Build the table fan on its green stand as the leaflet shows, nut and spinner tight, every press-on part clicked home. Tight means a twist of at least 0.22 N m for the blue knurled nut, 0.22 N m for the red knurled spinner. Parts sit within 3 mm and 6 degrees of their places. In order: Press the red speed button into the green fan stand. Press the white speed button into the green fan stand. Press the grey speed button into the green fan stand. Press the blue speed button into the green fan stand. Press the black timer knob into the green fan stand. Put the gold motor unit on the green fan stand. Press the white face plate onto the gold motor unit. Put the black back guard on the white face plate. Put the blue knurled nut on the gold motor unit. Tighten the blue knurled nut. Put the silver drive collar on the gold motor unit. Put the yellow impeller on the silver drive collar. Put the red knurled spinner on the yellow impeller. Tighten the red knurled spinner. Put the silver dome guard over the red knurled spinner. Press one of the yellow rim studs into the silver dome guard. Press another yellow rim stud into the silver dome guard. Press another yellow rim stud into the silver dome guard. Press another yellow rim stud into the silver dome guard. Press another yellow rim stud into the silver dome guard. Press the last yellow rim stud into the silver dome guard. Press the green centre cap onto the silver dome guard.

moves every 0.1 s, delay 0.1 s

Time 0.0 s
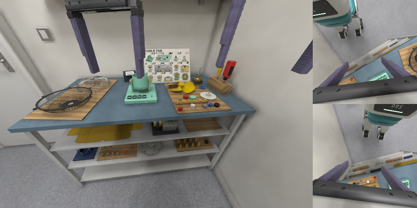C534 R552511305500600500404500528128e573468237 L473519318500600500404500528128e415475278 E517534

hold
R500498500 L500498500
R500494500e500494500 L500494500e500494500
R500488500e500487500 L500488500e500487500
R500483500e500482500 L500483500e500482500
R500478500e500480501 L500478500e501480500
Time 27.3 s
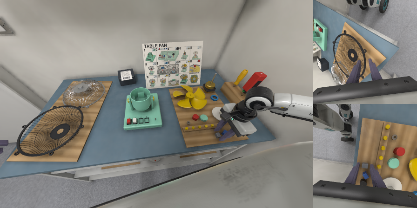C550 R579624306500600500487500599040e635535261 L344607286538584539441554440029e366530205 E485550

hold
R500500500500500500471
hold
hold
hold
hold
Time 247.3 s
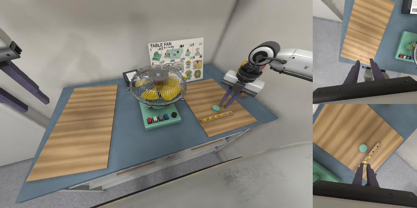C550 R583599336500600501578500438013e630528276 L414554298500600500581500559038e376503235 E485550

R446465489499458500500
R446465489499459501500
R446465489499459501500e474474528
R446465489500458501500
R447467490500459501500
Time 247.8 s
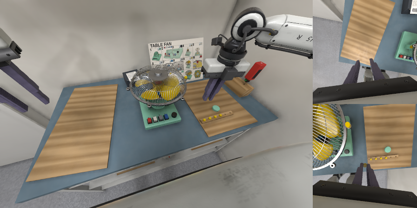C550 R550577329501600500598499522013e614514295 L414554298500600500581500559038e376503235 E485550

R450471490499461500500
R461482493500470500500
R475494495500481501500
R488500498500490501500
R496500500500497501500
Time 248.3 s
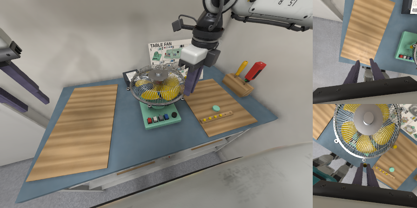C550 R530567325501600500571499571013e601507304 L414554298500600500581500559038e376503235 E485550

hold
hold
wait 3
R501501500
hold
hold
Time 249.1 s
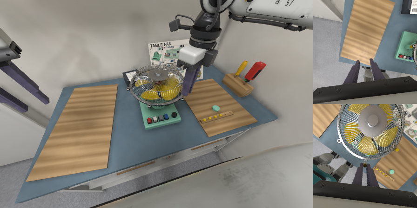C550 R529567325500600500570500571013e601507304 L414554298500600500581500559038e376503235 E485550

hold
R499510502e500500500
R498519504
R498515503
R499507501
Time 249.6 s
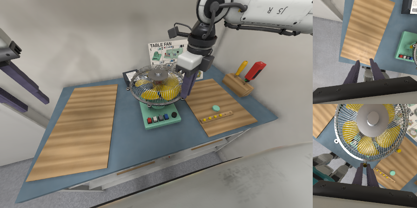C550 R529573326500600500570500571013e601508305 L414554298500600500581500559038e376503235 E485550

R500504500
R500505499
R500508500
R500510500
R500511500
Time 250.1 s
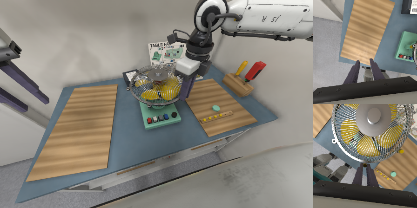C550 R529576326500600500570500571013e601510305 L414554298500600500581500559038e376503235 E485550

R500512500
R500512500
hold
R500507499
R500502499
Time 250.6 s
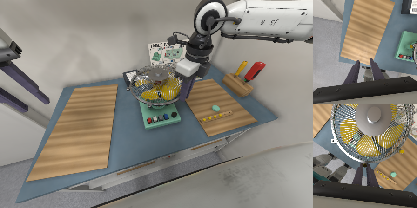C550 R529576326500600501570499571013e601510305 L414554298500600500581500559038e376503236 E485550

R499500500
R499498500
hold
hold
R499498500500500500510
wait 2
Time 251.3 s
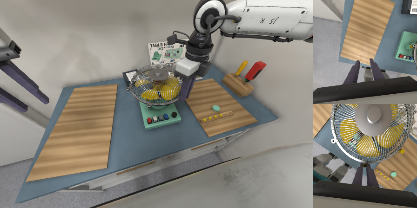C550 R529576326500600500570500571013e601510305 L414554298500600500581500559038e376502235 E485550

hold
hold
R501500500
hold
hold
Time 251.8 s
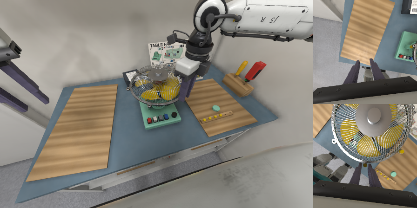C550 R529575326500600500570500571023e601510305 L414554298500600500581500559038e376502235 E485550

hold
R507495499500498500500
R517493497500497500503
R533507495500495500500
R548525494500492500500
R555534496500491500500
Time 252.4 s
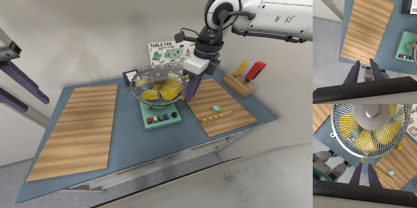C550 R540577324500600500565500576026e613515297 L414554298500600500581500559038e376503235 E485550

R555536499500491500500
R554537503499491499500
R553538508499491499500
R553538513500491499500
R552536517501491500500
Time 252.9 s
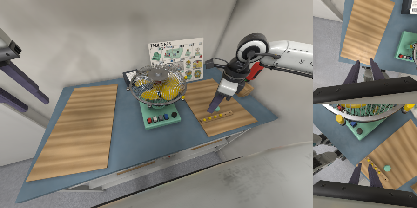C550 R570598326500600499551501586026e629529278 L414554298500600500581500559038e376503235 E485550

R550535518501491500500
R547533519500491499500
R536526516500493499500
R524518511501496499500
R512508506501498499500
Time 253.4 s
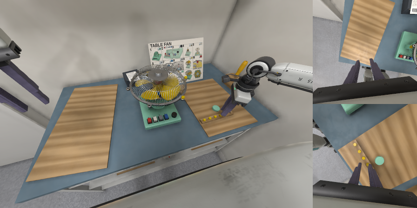C550 R592614335500600499538501592026e631532273 L414554298500600500581500559038e376503235 E485550

R503502503501499500500
hold
hold
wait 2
R499499500
hold
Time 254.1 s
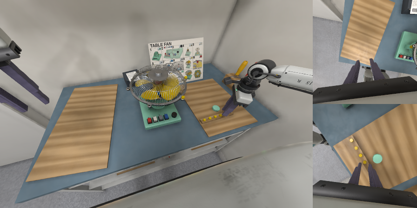C550 R595616336500600500536500593026e631532272 L414554298500600500581500559038e376503235 E485550

hold
hold
R499508500
R499517500
R499520500
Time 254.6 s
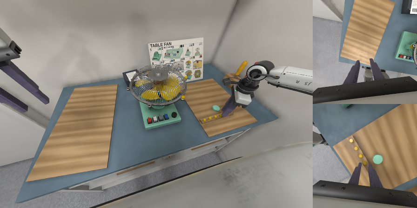C550 R595618336500600500536500593026e631532273 L414554298500600500581500559038e376503235 E485550

R499517500
R500509500
hold
R500500500
R500500500500500500474
hold
